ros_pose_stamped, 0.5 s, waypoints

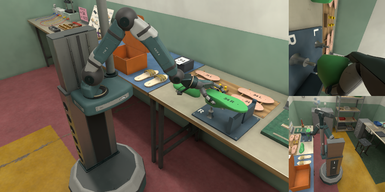R 536 423 132, 85 6 -53, 0 99 12, 56, tips 15 10 124, 25 79 125, 6 84 125. Base. Camera 994 -407 748, -65 52 -55, 64 77 -4
pose: {position: {x: 0.5356, y: 0.4231, z: 0.1317}, orientation: {x: 0.028, y: 0.874, z: 0.052, w: 0.483}}
gripper: {position: 0.0559}
thumb: {thumb_x: 0.0146, thumb_y: 0.0105, thumb_z: 0.1243}
index: {index_x: 0.0247, index_y: 0.0787, index_z: 0.1254}
middle: {middle_x: 0.0065, middle_y: 0.0841, middle_z: 0.1253}
base: {forward: 0.0000, left: 0.0000, turn_left: 0.000}

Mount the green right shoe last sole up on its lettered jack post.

pose: {position: {x: 0.5350, y: 0.4230, z: 0.1156}, orientation: {x: 0.037, y: 0.877, z: 0.056, w: 0.475}}
gripper: {position: 0.0411}
thumb: {thumb_x: 0.0156, thumb_y: 0.0533, thumb_z: 0.1123}
index: {index_x: 0.0220, index_y: 0.0554, index_z: 0.1203}
middle: {middle_x: 0.0065, middle_y: 0.0641, middle_z: 0.1203}
base: {forward: 0.0002, left: 0.0000, turn_left: 0.000}
